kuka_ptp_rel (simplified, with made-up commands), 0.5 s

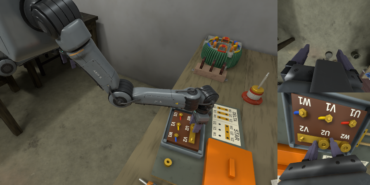R joints 17 20 51 68 -17 -95 13, 376 -664 998, -1 0 -100, 76 65 -1, 41. L joints -23 -1 3 126 1 -102 -4, 293 260 1014, 0 0 -100, 0 -100 0, 94. Torso joints 657. Base. Camera -219 -743 1665, 61 44 -66, 62 -78 4

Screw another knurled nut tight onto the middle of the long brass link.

R: PTP_REL {A1 2.01, A2 4.65, A3 3.73, A4 -7.24, A5 -34.44, A6 1.51, A7 -30.82}
L: PTP_REL {A1 -0.01, A2 0.00, A3 -0.01, A4 0.06, A5 0.00, A6 -0.06, A7 0.01}
